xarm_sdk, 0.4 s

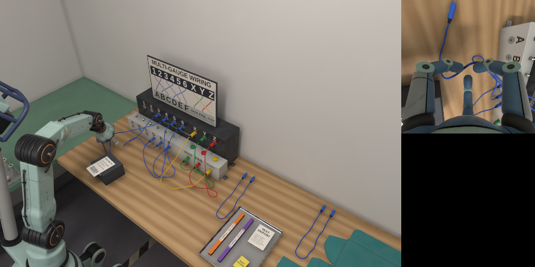R 497 199 87, 42 22 -88, 80 -55 24, 21, tips 0 -18 133, 16 9 132, -16 9 133. Base. Camera -168 -976 1186, 58 50 -65, 64 -77 -3
arm.set_servo_cartesian([496.9, 198.7, 86.9, 164.8, -23.9, 61.6])
arm.set_gripper_position(124)
arm.move_thumb(0.0, -18.3, 132.6)
arm.move_index(15.9, 9.4, 132.3)
arm.move_middle(-15.9, 9.0, 132.9)
base.move(0.0, 0.0, 0.0)

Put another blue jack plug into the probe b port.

arm.set_servo_cartesian([482.8, 226.2, 82.9, 164.0, -24.5, 91.6])
arm.set_gripper_position(125)
arm.move_thumb(0.0, -18.5, 132.7)
arm.move_index(15.9, 9.3, 132.5)
arm.move_middle(-16.2, 8.7, 132.2)
